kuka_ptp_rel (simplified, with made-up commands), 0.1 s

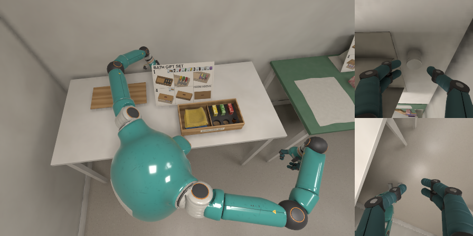R joints 80 74 -61 76 -87 94 -70, 529 -411 176, 1 1 -100, 0 -100 -1, 30, tips 0 -24 145, 12 23 147, -12 23 147. L joints 65 90 -80 59 -44 60 19, 483 592 76, 31 -28 -91, 66 76 -1, 53, tips 0 36 146, 12 -34 147, -12 -34 147. Torso joints 476. Base. Camera -65 -248 1101, 32 39 -86, 75 -66 -2

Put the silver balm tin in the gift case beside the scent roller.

R: GRIP(29.9)
L: PTP_REL {A1 0.07, A2 -0.10, A3 -0.17, A4 0.43, A5 -0.58, A6 -0.63, A7 0.41}
L: GRIP(59.7)
